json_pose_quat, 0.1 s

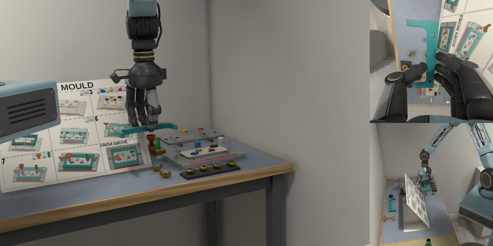R 643 -38 946, 1 2 -100, 64 77 2, 17, tips 0 -22 175, 30 18 178, 0 18 177, -30 18 178. Camera -428 -617 1198, 90 39 -21, 39 -92 -5
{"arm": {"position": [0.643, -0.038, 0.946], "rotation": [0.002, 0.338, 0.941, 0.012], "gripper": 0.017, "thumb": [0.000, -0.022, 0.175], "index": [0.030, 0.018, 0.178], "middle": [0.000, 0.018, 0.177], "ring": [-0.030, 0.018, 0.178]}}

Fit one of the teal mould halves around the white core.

{"arm": {"position": [0.692, -0.056, 0.945], "rotation": [0.007, 0.340, 0.940, 0.013], "gripper": 0.002, "thumb": [0.000, -0.004, 0.168], "index": [0.030, 0.009, 0.175], "middle": [0.000, 0.010, 0.175], "ring": [-0.030, 0.009, 0.175]}}
